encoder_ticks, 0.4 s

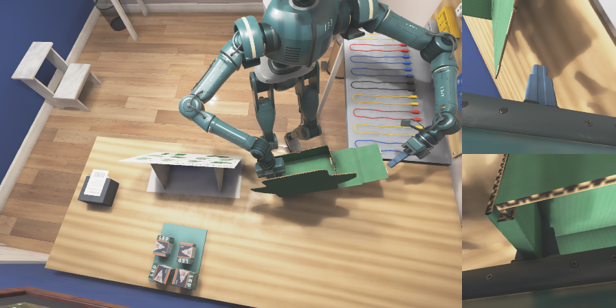R joints 63 59 -81 106 -118 52 -113, 508 -236 24, 42 23 -88, 20 92 34, 9. L joints 75 46 -83 74 -61 55 -156, 590 176 113, 22 -68 -70, -9 70 -71, 0. Torso joints 411. Base. Camera 787 -400 1035, -42 1 -91, 26 96 -11
2759,2724,1121,3251,701,2642,768,9,2905,2575,1108,2893,1358,2669,269,0,411,0,0,2048

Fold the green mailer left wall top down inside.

2770,2708,1115,3253,673,2680,785,0,2914,2544,1062,2951,1319,2587,349,0,411,0,0,2048
